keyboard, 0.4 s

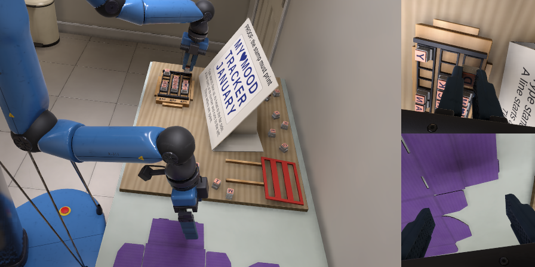R 71 712 507, 26 97 -2, 8 0 100, 94. L 45 750 1208, -14 99 0, 99 14 -3, 17. Base. Camera 839, 8 67 74, 99 -12 0

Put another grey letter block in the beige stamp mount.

L> d1 f1 w2 x17
